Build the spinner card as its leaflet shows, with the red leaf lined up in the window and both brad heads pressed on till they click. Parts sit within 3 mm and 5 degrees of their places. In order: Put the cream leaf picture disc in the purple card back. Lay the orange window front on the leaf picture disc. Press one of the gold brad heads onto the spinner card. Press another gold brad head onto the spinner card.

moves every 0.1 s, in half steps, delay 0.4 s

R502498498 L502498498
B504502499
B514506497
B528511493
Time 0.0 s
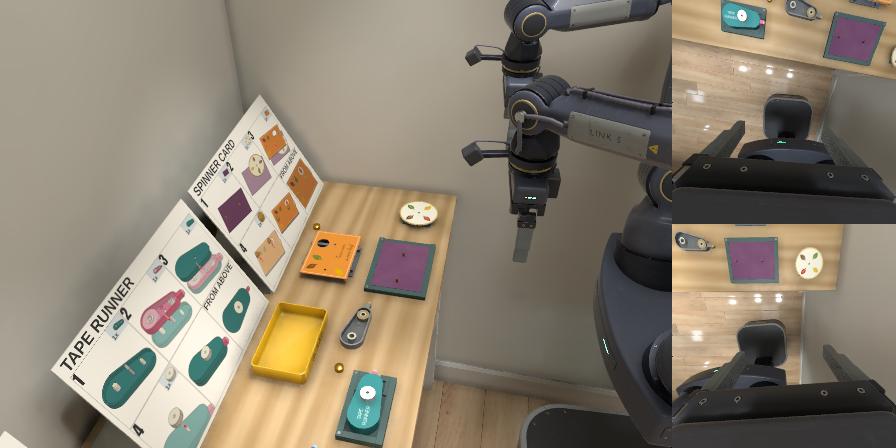C540 R584657509500600500518500598110e662591513 L570659431500600500518500598110e620590372

B540516490
B551520488
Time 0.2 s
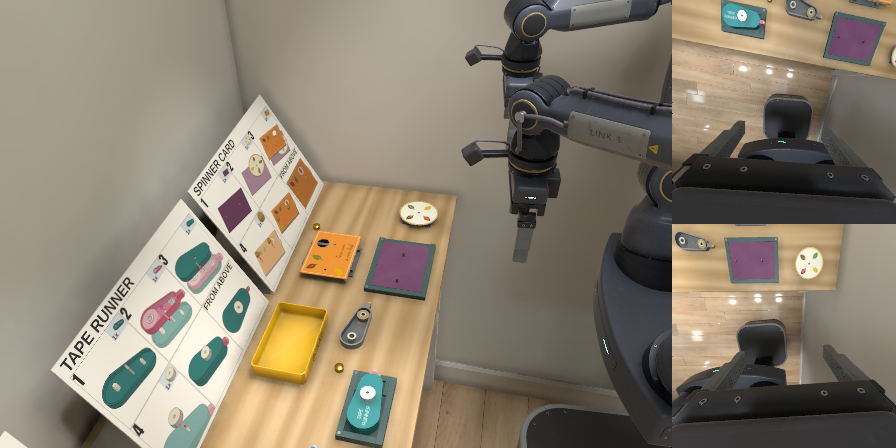C540 R584657509500600500518500598110e662591513 L570658431500600500518500598110e620590372

L496502498 B556522487
B557523486
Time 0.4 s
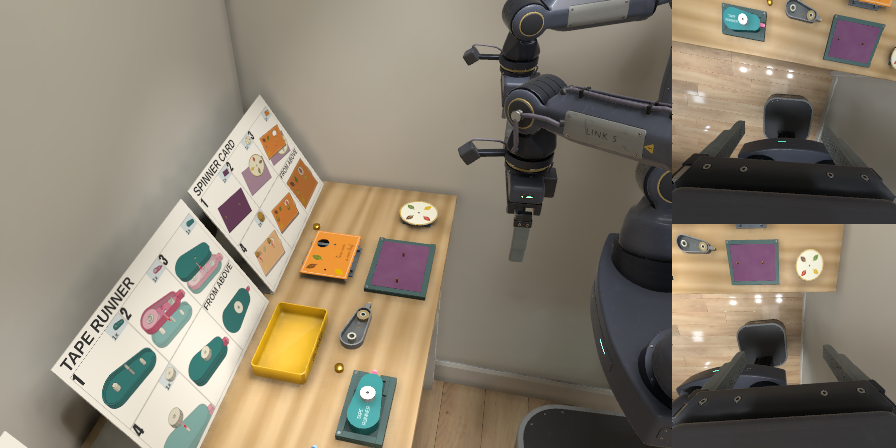C540 R581657508500600500518500598110e659591512 L567658431500600500519500598110e618590372

B554522486
B548519488
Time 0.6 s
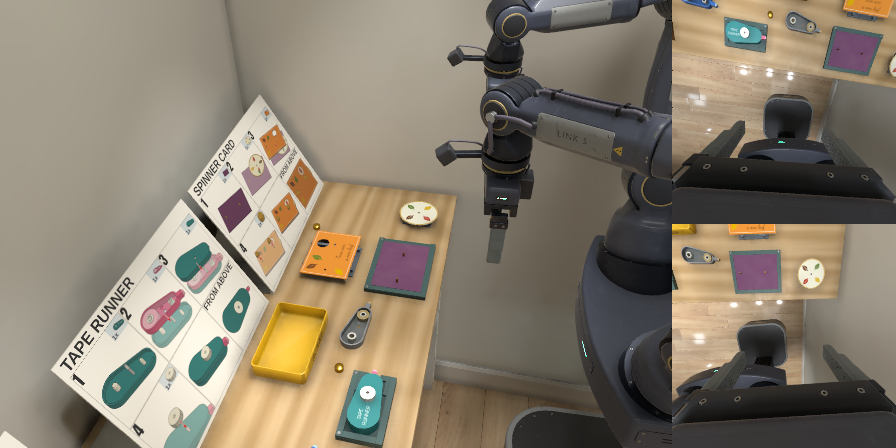C540 R572657508500600500520500598110e652591511 L557658431500600500520500598110e608590371

R506498500 B539515490
B526510494
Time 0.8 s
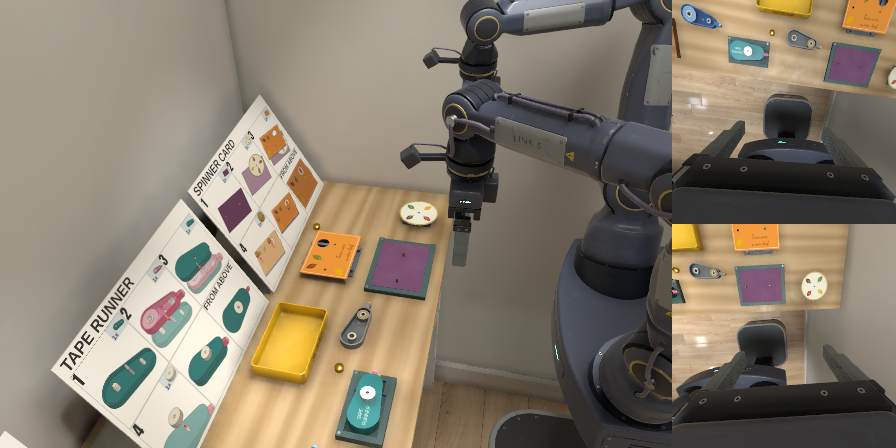C540 R560657507500600500522500598110e641591509 L544659430500600500522500598110e595590370

hold
hold
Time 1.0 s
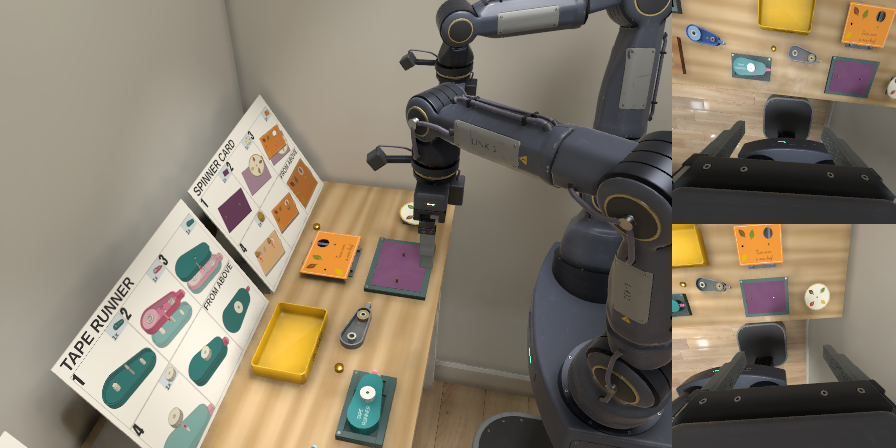C540 R550657506500600500524500597110e631591506 L532659430500600500524500597110e582590368

hold
hold
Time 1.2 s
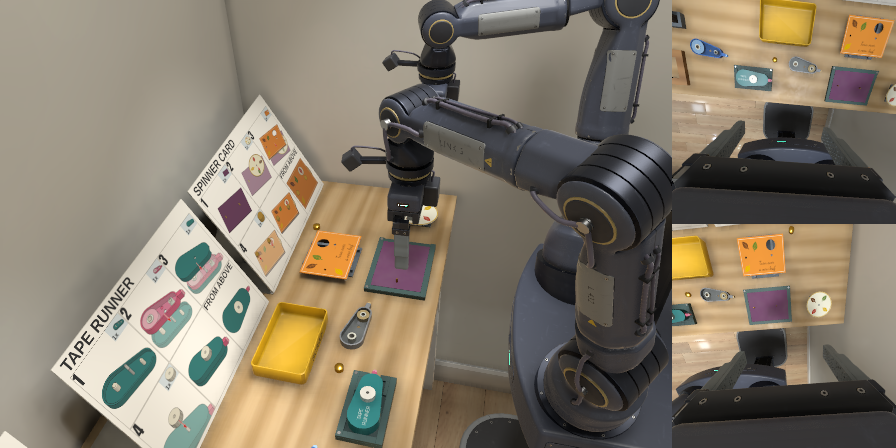C540 R543657506500600500525500597110e623591505 L524659430500600500525500597110e572590368

hold
hold
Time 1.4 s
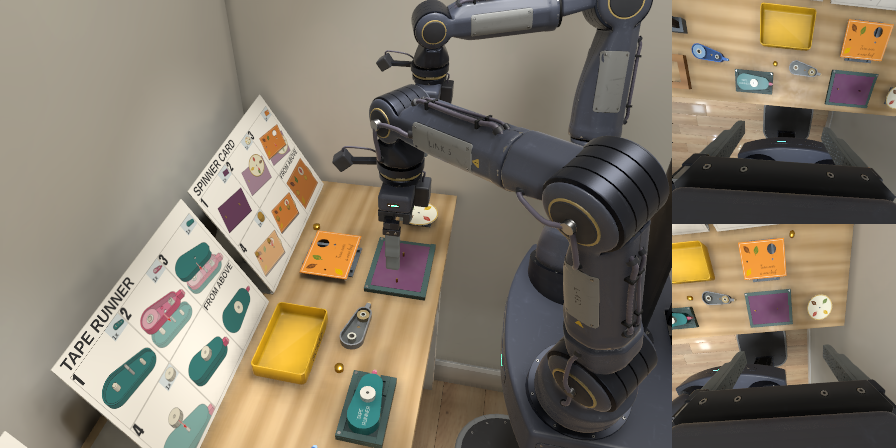C540 R542657506500600500525500597110e621591504 L523659430500600500525500597110e569590367

hold
hold
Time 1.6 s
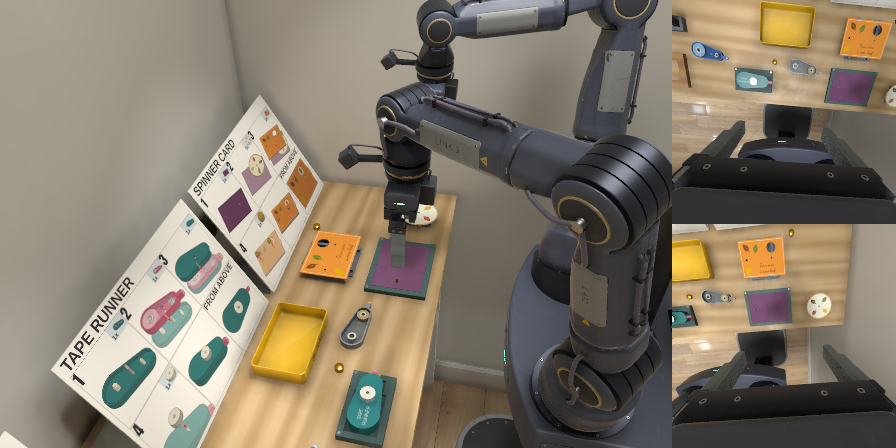C540 R543657506500600500525500597110e621591504 L524658430500600500526500597110e569590367

R502510504500488500500
R502524512500476500500
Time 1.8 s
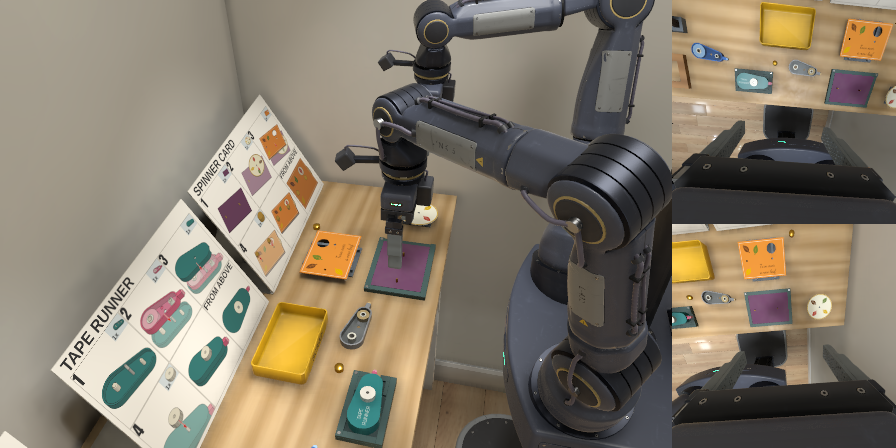C540 R542657506500600500525500597110e620591505 L523659430500600500525500597110e569590368

R501540522500458500500
R503552530500444500500
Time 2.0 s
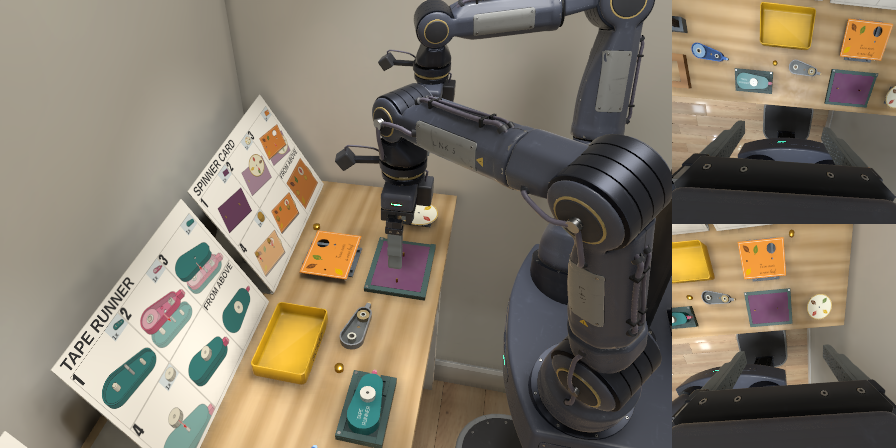C540 R543657506500600500525500597110e621591505 L523658430500600500525500597110e569590368

R505560534500434500500
R505566538500430500500
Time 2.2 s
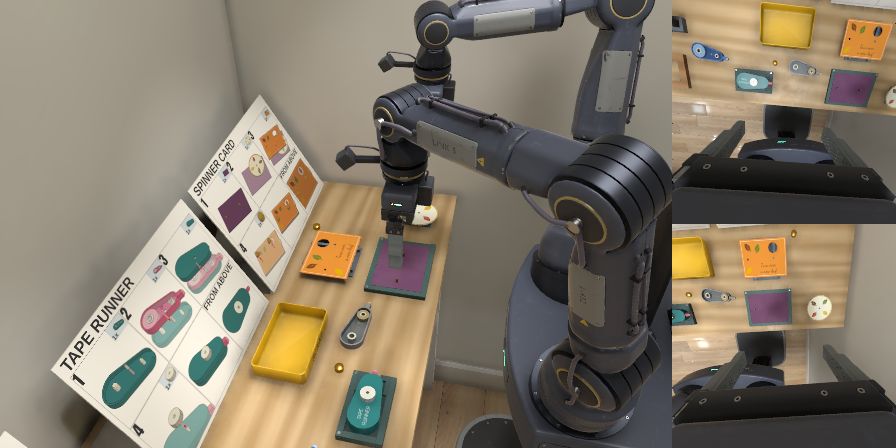C540 R542658507500600500520500598110e620591505 L523658430500600500525500597110e569590368

R503568538502428502500
R503570538502426502500
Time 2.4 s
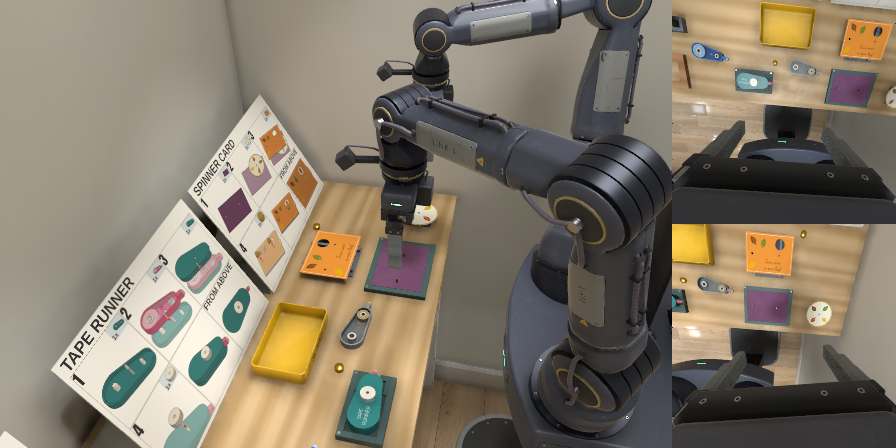C540 R542663509500600500503500600110e620592505 L523659430500600500525500597110e569590368

R503568538500426500500
R505566538500428500500
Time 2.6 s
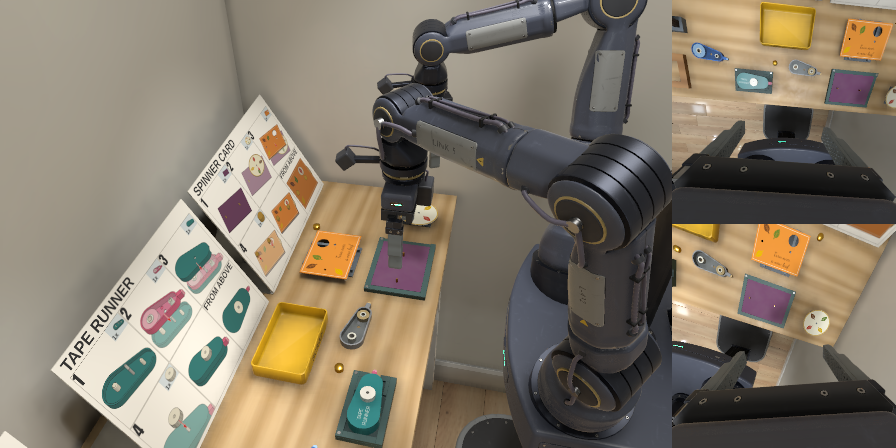C540 R543670513501600500479501598110e618592506 L523658430500600500525500597110e569590368

R505568538500426500500
R503570538502426502500
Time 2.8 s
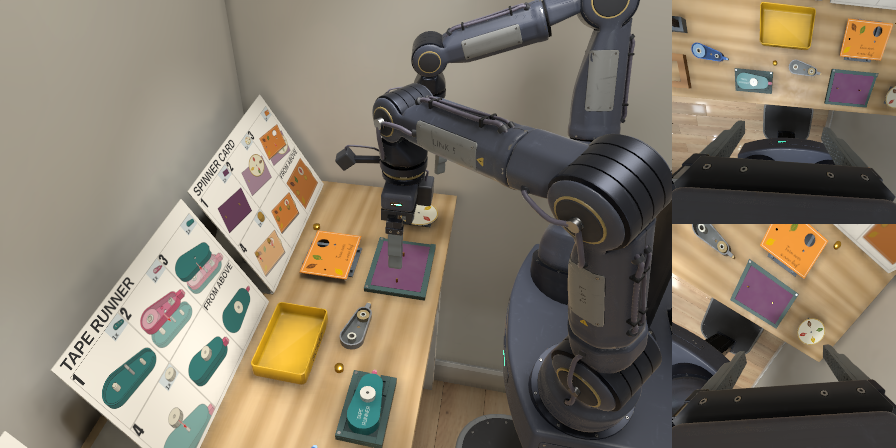C540 R543678518500600500454500589110e616592507 L523658430500600500525500597110e569590368

R503568538502426502500
R505566538500428500500
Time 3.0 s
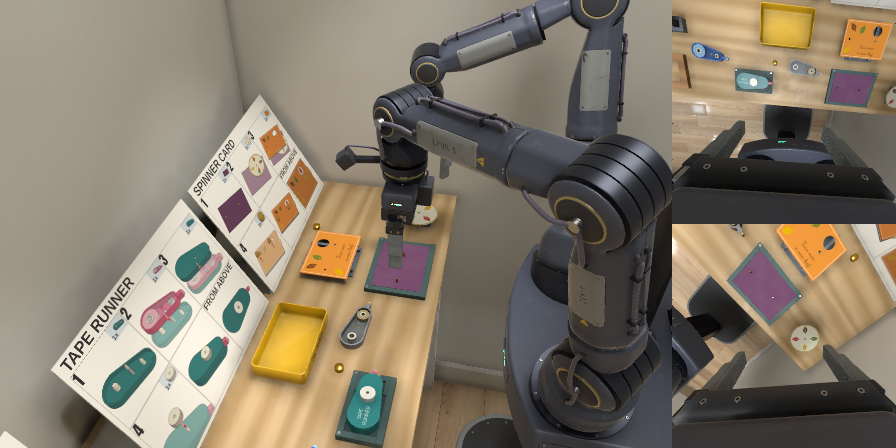C540 R543685522501600500433501574110e613593509 L523658430500600500525500597110e569590368

R505568540500426500500
R503568540502426500500
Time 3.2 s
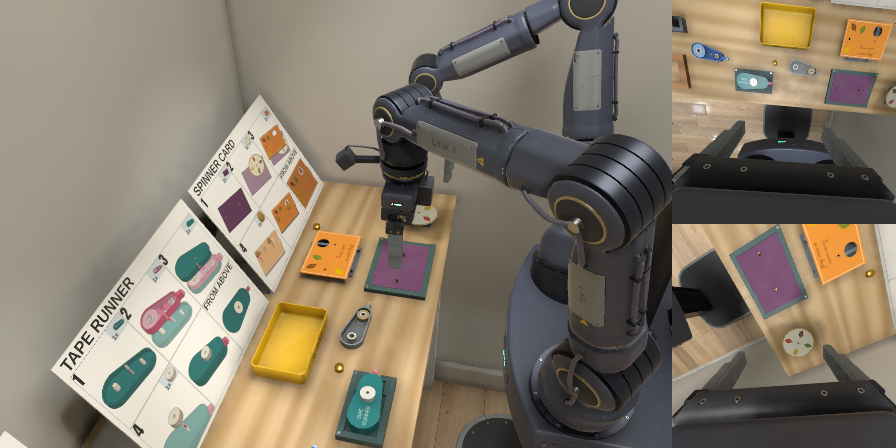C540 R543692526500600500415501553110e610594511 L523658430500600500525500597110e569590368

R503570538502426502500
R503568534500430502500
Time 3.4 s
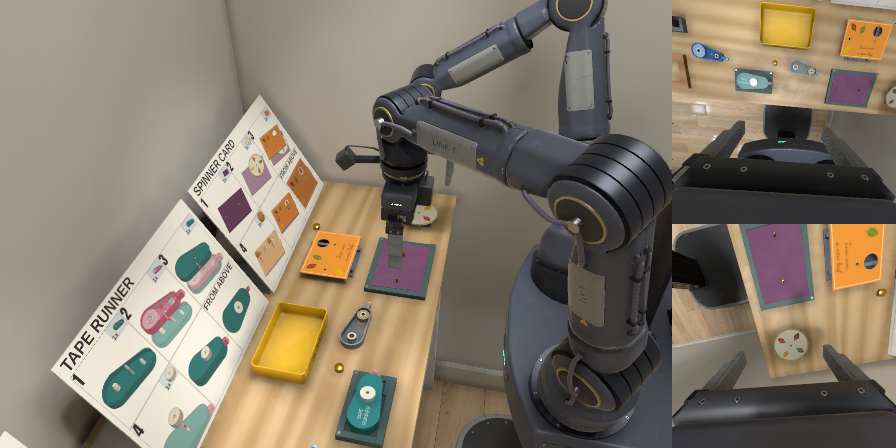C540 R543699530500600500404500529110e607596514 L523658430500600500525500597110e569590368

R503566526500446500500
R501566518502462500500
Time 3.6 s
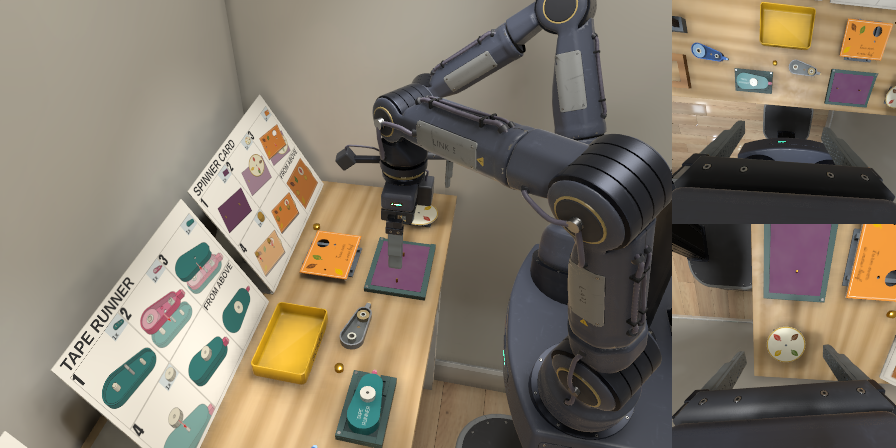C540 R544707534500600499400500503110e603598518 L523658430500600500525500597110e569590367

R500556510502480500500
R502542502
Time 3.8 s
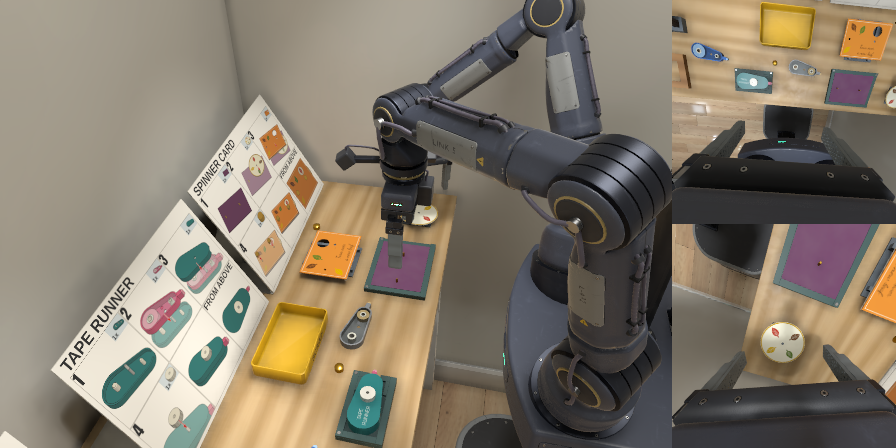C540 R544714538500600500403500477110e600602522 L523658430500600500525500597110e569590367

R502522498
R502506498
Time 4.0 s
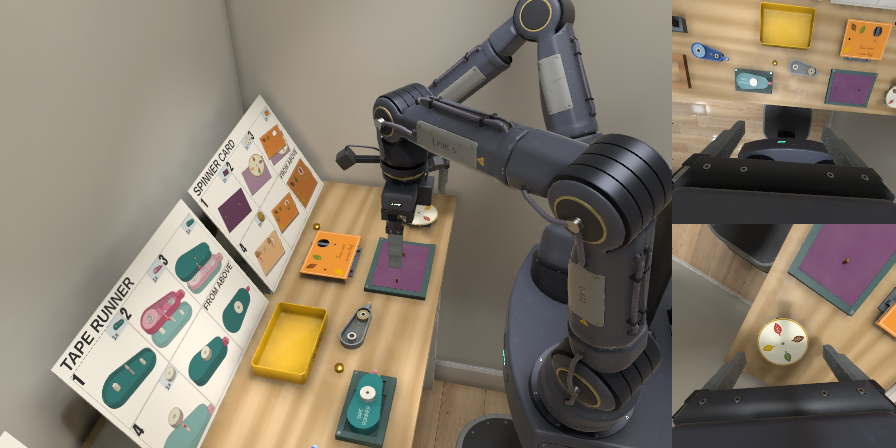C540 R544722541500600500409500460110e597605526 L523658430500600500525500597110e569590367

R500498498500500502500
hold
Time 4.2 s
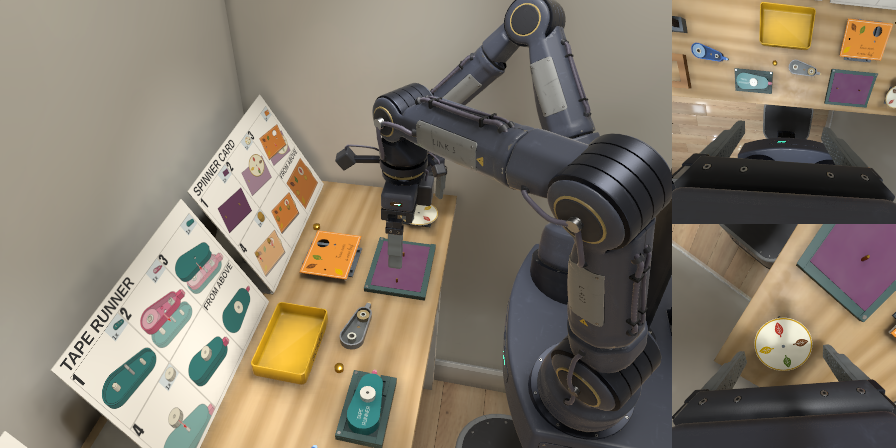C540 R544727542501600500411500454110e594609529 L523658430500600500525500597110e569590367

R502498498
hold
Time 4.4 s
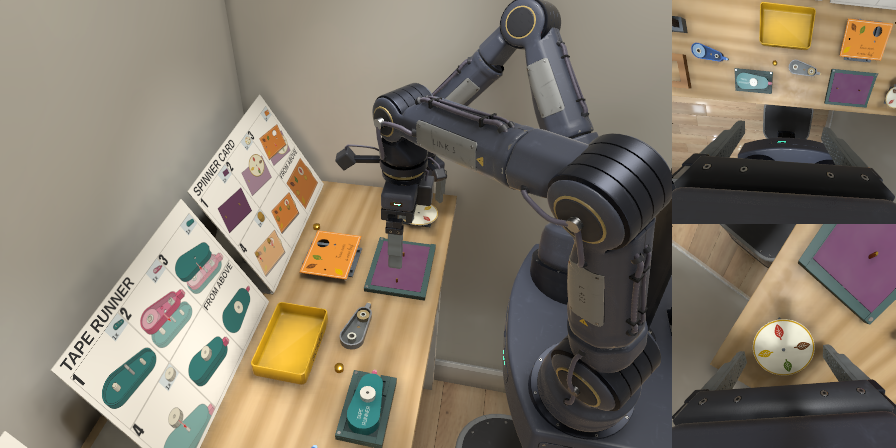C540 R544729542500600500411500454110e593610531 L523658430500600500525500597110e569590367

hold
hold
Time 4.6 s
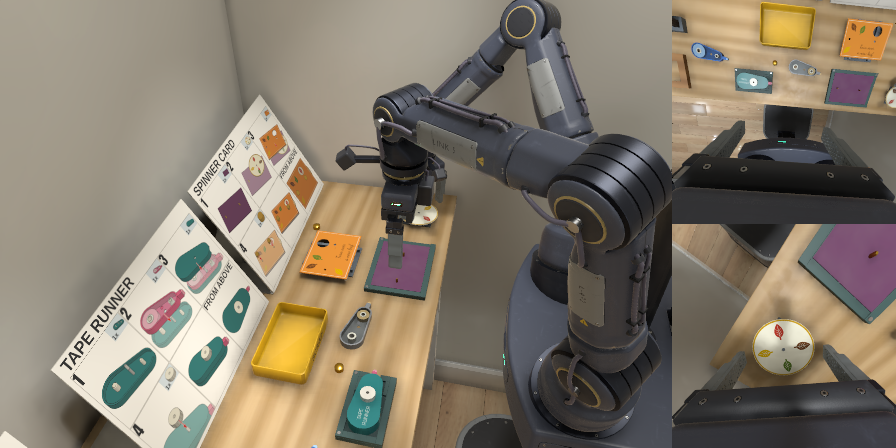C540 R544729542500600500411500454110e593610531 L523658430500600500525500597110e569590367

hold
hold
R502496498
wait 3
R500508498
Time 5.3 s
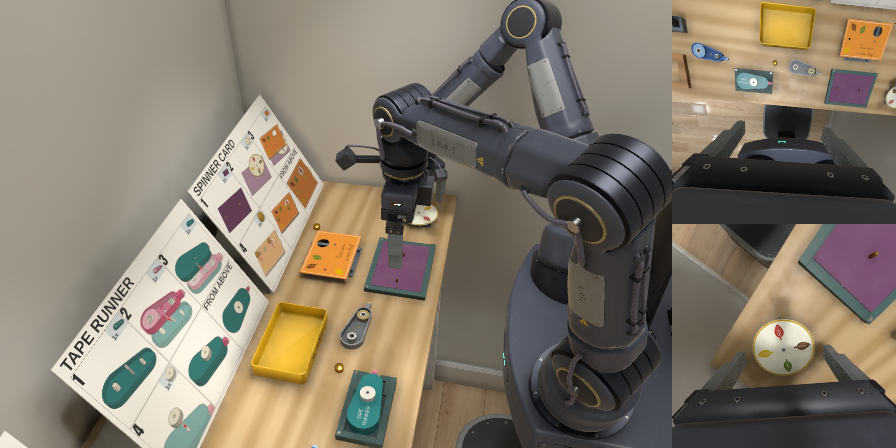C540 R544729542500600500411500454110e593610531 L523658430500600500525500597110e569590367

R502516498
R502520498502500498500
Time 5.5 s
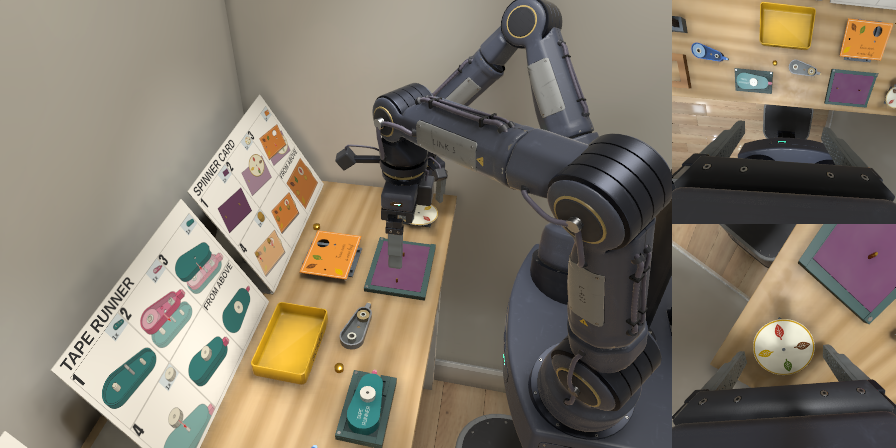C540 R544729542500600500411500454110e593610531 L523658430500600500525500597110e569590367

R502516498
hold
hold
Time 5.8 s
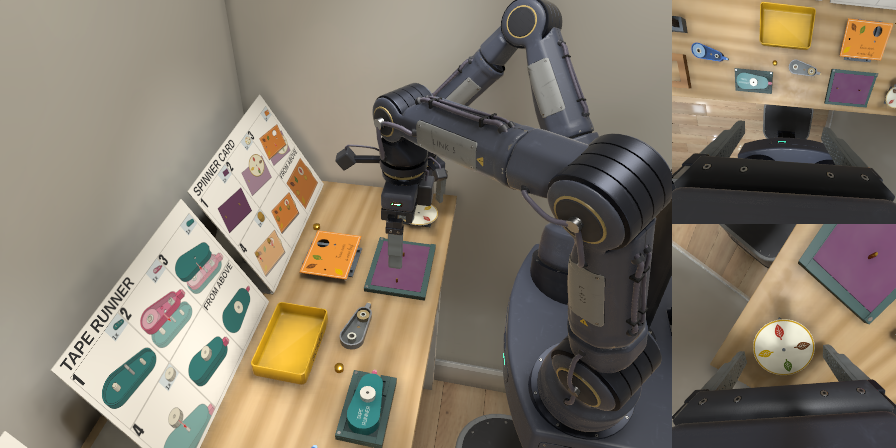C540 R544730542500600500411500454110e593610531 L523658430500600500525500597110e569590367

hold
R502498498500500500480
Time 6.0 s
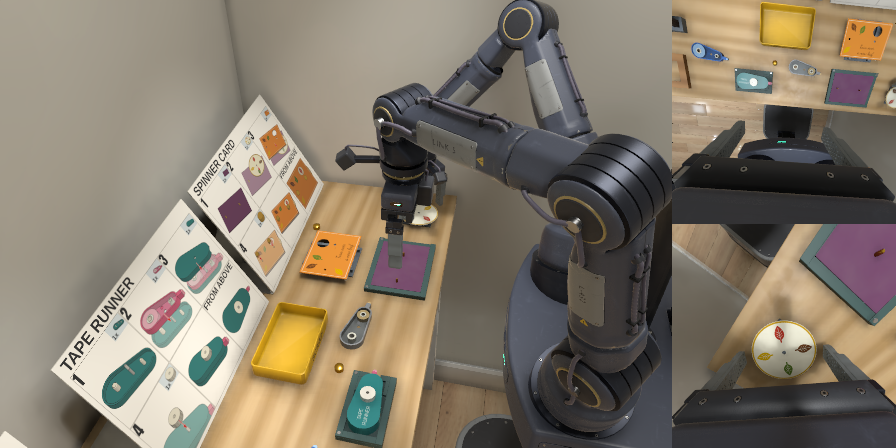C540 R544732542500600500411500454110e591612531 L523658430500600500525500597110e569590367

hold
hold
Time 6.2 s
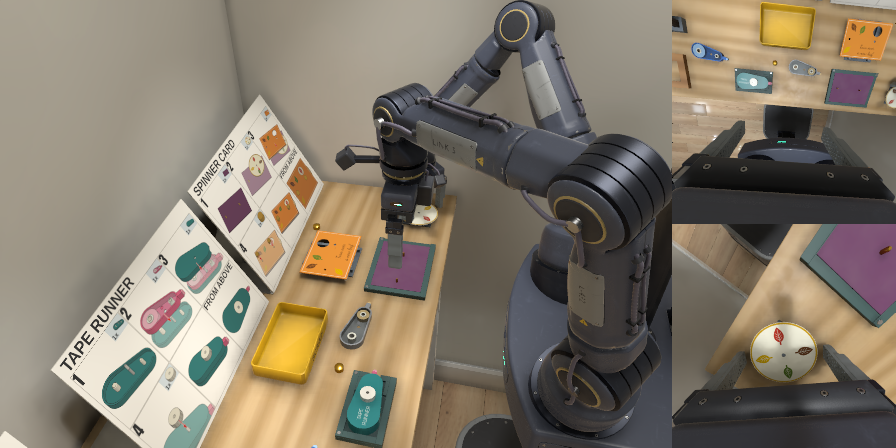C540 R544733542501600501411501454110e590612532 L523659430500600500525500597110e569590367

hold
hold
hold
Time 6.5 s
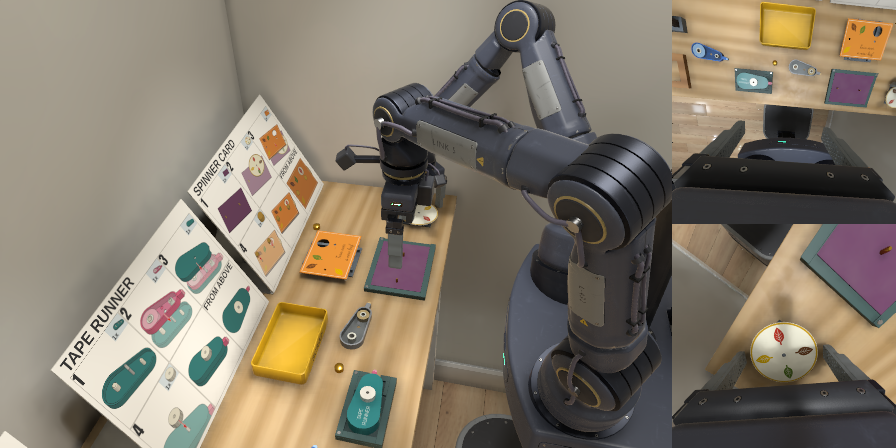C540 R544733542501600501411501454110e591612532 L523658430500600500525500597110e569590367

hold
hold
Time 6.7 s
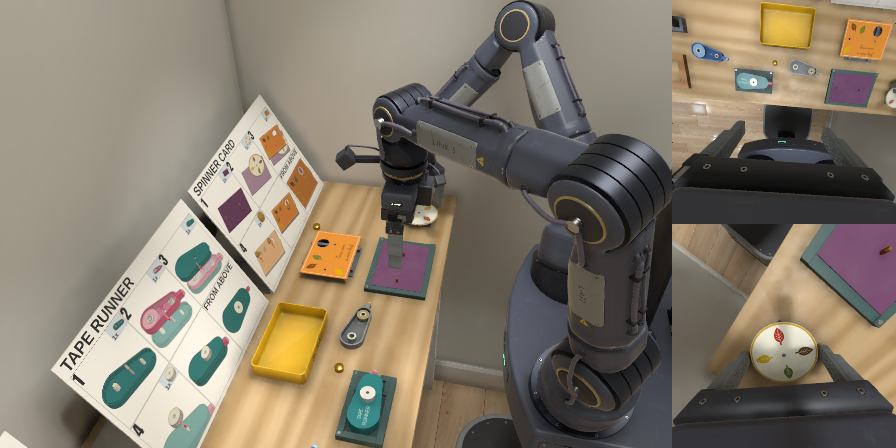C540 R544733542501600501411501454095e591612532 L523658430500600500525500597110e569590367

R500478498500504502500
R498462494500512502500
R495466482500532500500
R491484468500552500500
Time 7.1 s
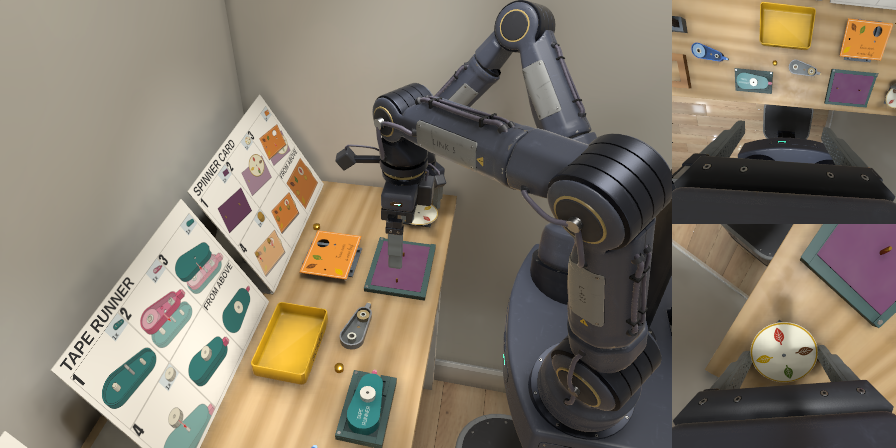C540 R544733542501600501411501454094e591612532 L523658430500600500525500597110e569590367

R489494460500566500500 L500500498
R487496458500572500500
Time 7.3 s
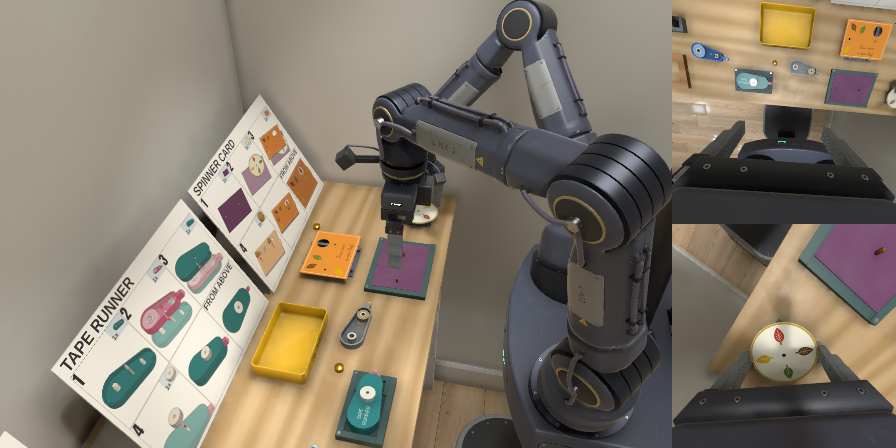C540 R544731542500600501410500456094e591611531 L523659430500600500525500597110e569590367

R487496458500574500500
R487498458498574500500
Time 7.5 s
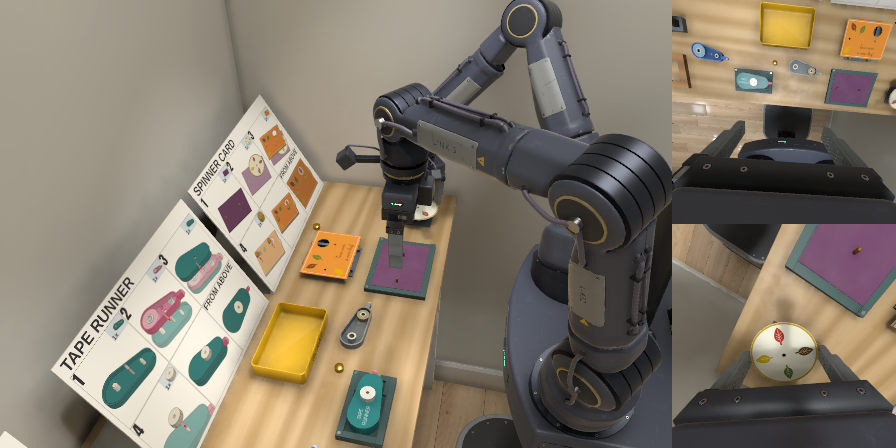C540 R543728540500600500405500469094e593609529 L523658430500600500525500597110e569590367

R487496458498576500500
R487496460500574500500
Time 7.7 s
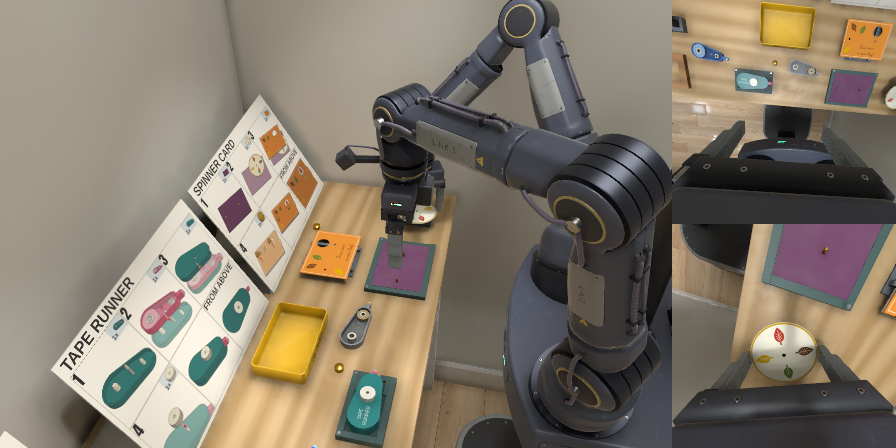C540 R542727535500600500400500494094e591608527 L523659430500600500525500597110e569590368

R487496458500574500500
R487498458500574500500
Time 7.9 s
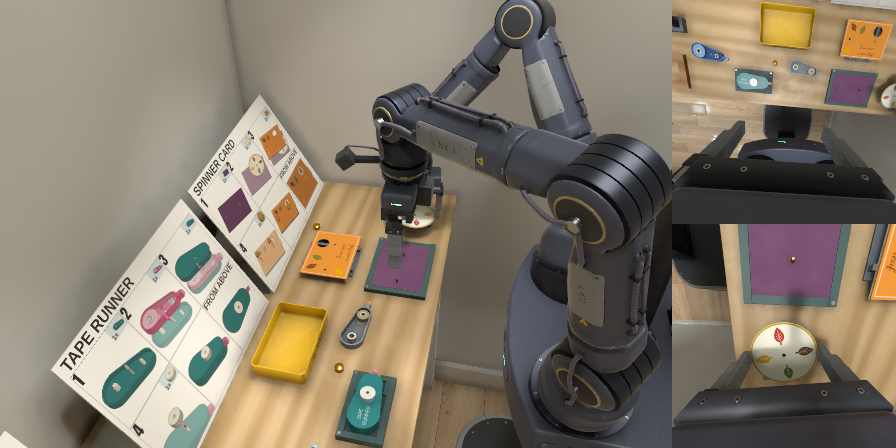C540 R540727531500600500402500520094e588607524 L523659430500600500525500597110e569590368

R487498458500576500500
R487496460500574500500
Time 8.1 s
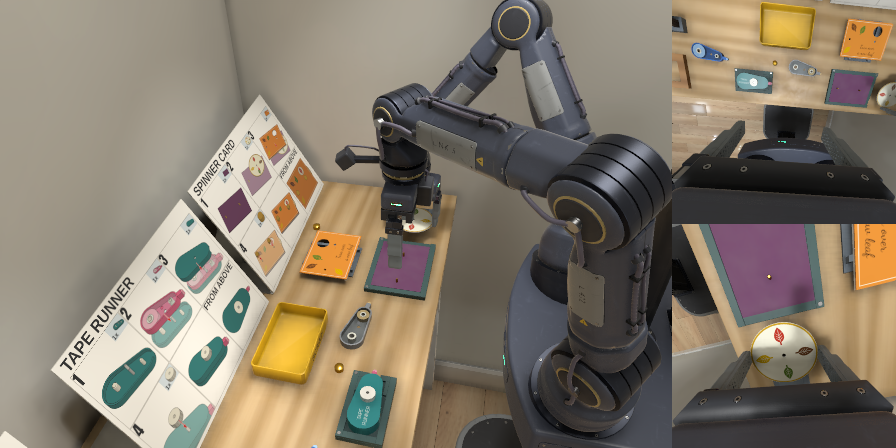C540 R539727527500600499411501546094e586606521 L523659430500600500525500597110e569590368

R485496459500574500500
R485496457500576502500
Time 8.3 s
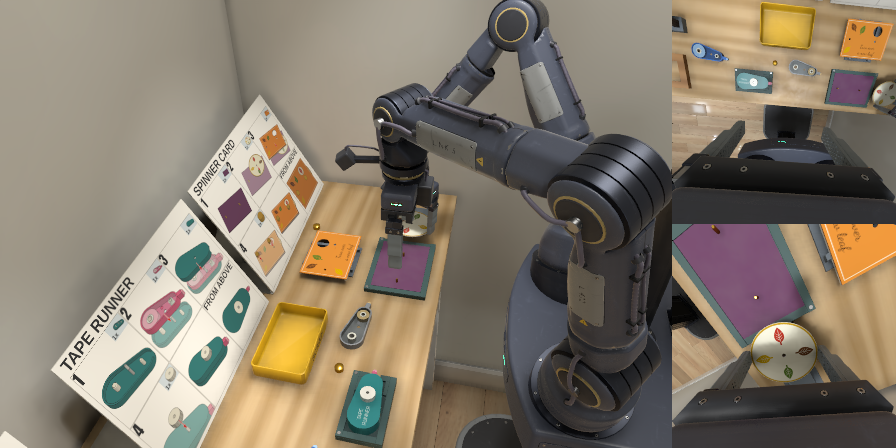C540 R537727523500600500427501568094e583605518 L523659430500600500525500597110e569590368

R487498458500576502500
R489496460498574500500
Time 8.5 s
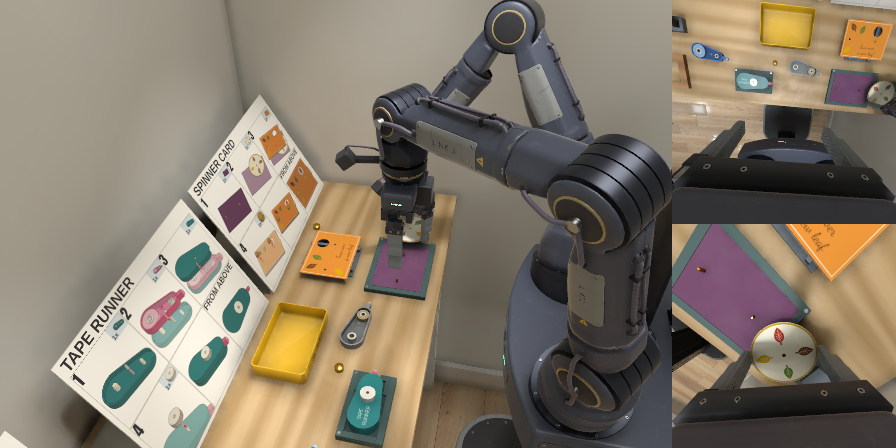C540 R536727518500600500448500585094e581604514 L523659430500600500525500597110e569590368

R487498462498570500500
R489500466500560500500
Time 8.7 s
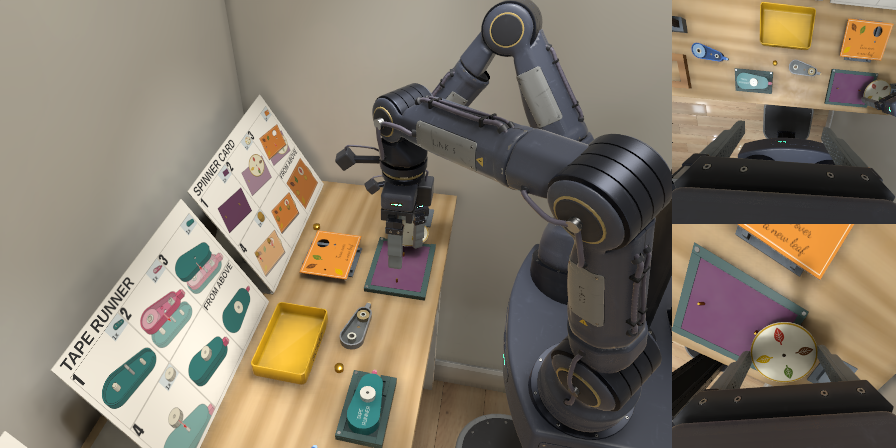C540 R534727514500600500473500596094e578603511 L523659430500600500525500597110e569590368

R493510476500542500500
R498516486500524500500
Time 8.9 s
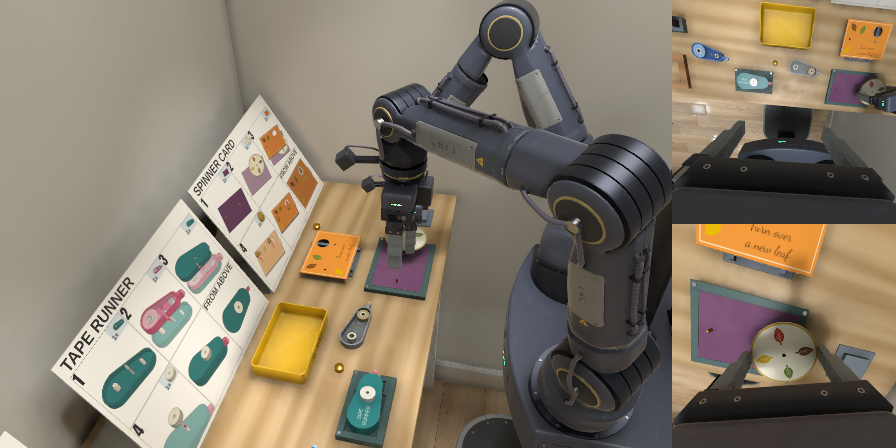C540 R533726510499600500499500600094e576602506 L523659430500600500525500597110e569590368

R500514496
hold
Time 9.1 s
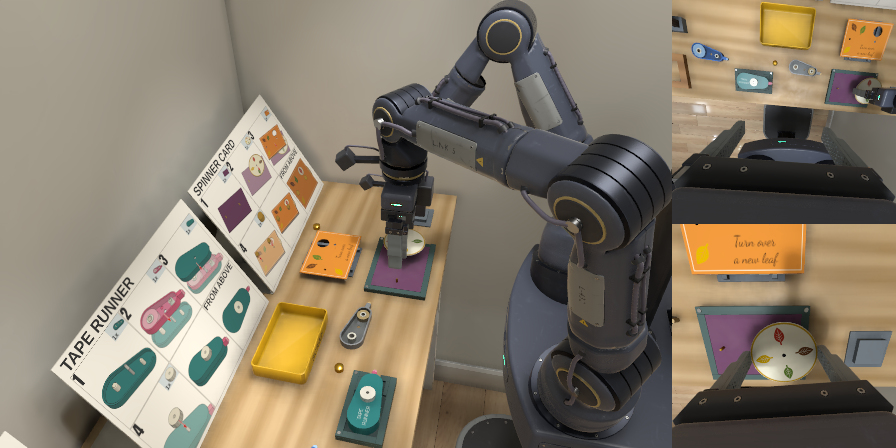C540 R531726506499600499523501597094e574602503 L523659430500600500525500597110e569590368

hold
R502498498
